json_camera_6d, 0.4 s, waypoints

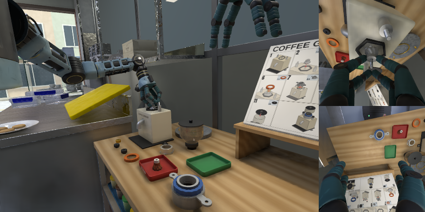R 171 -147 379, 6 98 18, -36 -15 92, 112, tips 19 -66 131, 19 66 131, -19 66 131, -19 -66 131. L -23 -16 865, 39 90 -17, 70 -18 69, 17, tips 18 16 131, 19 -17 132, -19 -7 128, -19 7 129. Base. Camera 324, -6 -98 -18
{"right": {"position": [0.171, -0.147, 0.379], "rotation": [-0.931, 0.120, -0.346, -0.361, -0.145, 0.921], "gripper": 0.112, "thumb": [0.019, -0.066, 0.131], "index": [0.019, 0.066, 0.131], "middle": [-0.019, 0.066, 0.131], "ring": [-0.019, -0.066, 0.131]}, "left": {"position": [-0.023, -0.016, 0.865], "rotation": [-0.597, 0.390, 0.701, 0.699, -0.176, 0.693], "gripper": 0.017, "thumb": [0.018, 0.016, 0.131], "index": [0.019, -0.017, 0.132], "middle": [-0.019, -0.007, 0.128], "ring": [-0.019, 0.007, 0.129]}, "base": [0.000, 0.000, 0.000]}

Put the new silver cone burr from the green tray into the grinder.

{"right": {"position": [0.171, -0.147, 0.379], "rotation": [-0.931, 0.120, -0.346, -0.361, -0.146, 0.921], "gripper": 0.112, "thumb": [0.019, -0.066, 0.131], "index": [0.019, 0.066, 0.131], "middle": [-0.019, 0.066, 0.131], "ring": [-0.019, -0.066, 0.131]}, "left": {"position": [-0.023, -0.016, 0.865], "rotation": [-0.597, 0.390, 0.701, 0.699, -0.176, 0.693], "gripper": 0.034, "thumb": [0.018, 0.024, 0.131], "index": [0.019, -0.025, 0.132], "middle": [-0.019, -0.021, 0.130], "ring": [-0.019, 0.021, 0.131]}, "base": [0.000, 0.000, 0.000]}
